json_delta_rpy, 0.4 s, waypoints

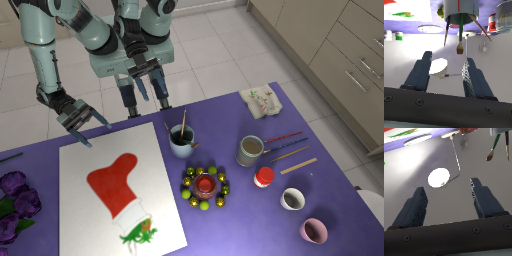R 443 -161 150, 83 55 -11, -54 83 12, 70. L 390 41 207, 88 13 -45, -5 98 17, 50. Camera 826 25 690, -49 16 -85, 31 95 0

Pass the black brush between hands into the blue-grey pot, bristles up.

{"done": true}
